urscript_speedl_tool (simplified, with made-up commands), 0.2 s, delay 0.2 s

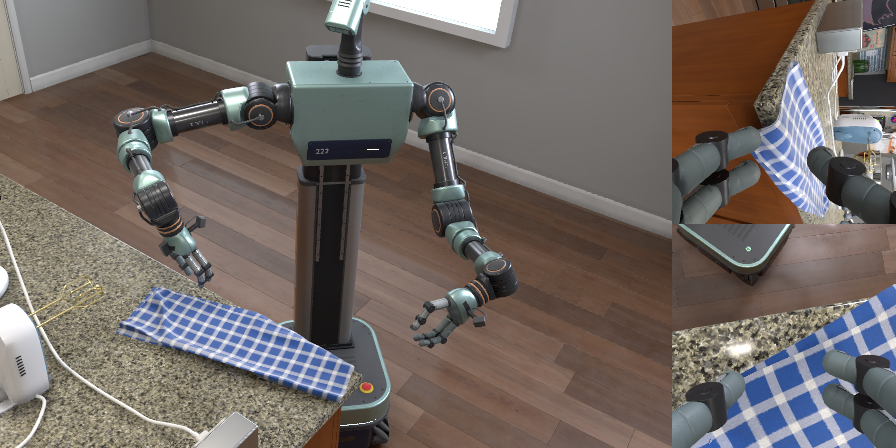R -282 1063 1312, 29 95 8, 72 -16 -67, 47, tips 0 -33 146, 12 32 147, -12 32 147. L 250 1074 1154, -82 35 -46, -37 -93 -5, 28, tips 0 23 145, 12 -22 146, -12 -22 146. Camera 2061, 3 56 83, 100 -6 0

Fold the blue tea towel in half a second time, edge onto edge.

right: speedl(in_tool([0.030, 0.146, -0.033, -0.30, -0.24, 0.33]), a=5)
right: rq_move(159)
right: set_thumb([0.000, 0.000, 0.000])
right: set_index([0.000, 0.000, 0.000])
right: set_middle([0.000, 0.000, 0.000])
left: speedl(in_tool([0.000, 0.000, 0.000, 0.00, 0.00, 0.00]), a=5)
left: rq_move(198)
left: set_thumb([0.000, 0.000, 0.000])
left: set_index([0.000, 0.000, 0.000])
left: set_middle([0.000, 0.000, 0.000])
